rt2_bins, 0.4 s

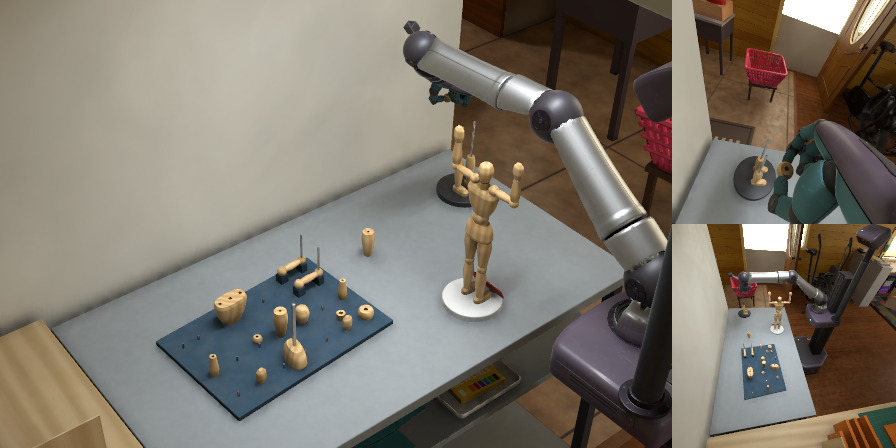R 750 -130 294, 30 -8 -95, -28 -96 -1, 7, tips 18 31 106, 19 62 108, 6 44 68, -10 42 60, -22 40 55. Base. Camera -703 1328 1517, 62 -49 -61, -62 -79 0

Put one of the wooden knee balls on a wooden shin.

0 134 91 76 129 129 109 243 128 128 128 128 128 128 128 128 128 128 128 128 128 128 128 128 128 128
